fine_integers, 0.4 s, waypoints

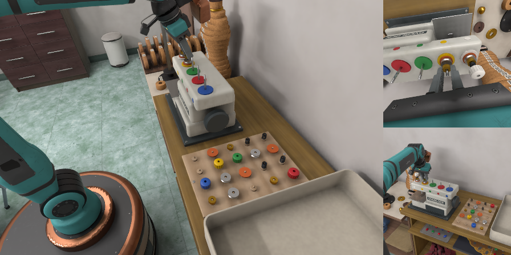R 621 11 208, 34 -4 -94, 12 99 0, 18. Camera 300 -634 530, 32 67 -67, 87 -49 -8
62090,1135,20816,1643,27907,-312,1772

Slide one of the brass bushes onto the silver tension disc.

62086,1067,19921,1645,27898,-332,3272
